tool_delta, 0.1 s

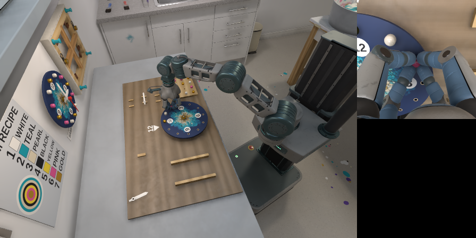R -87 777 730, -2 100 1, 55 0 84, 9, tips 0 -15 155, 14 0 157, 0 14 156, -15 0 156. Base. Camera 839, -5 77 63, 100 6 0

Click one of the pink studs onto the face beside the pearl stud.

R500505488499498500501t500498500i502500500m500502500r498500500 B500500500
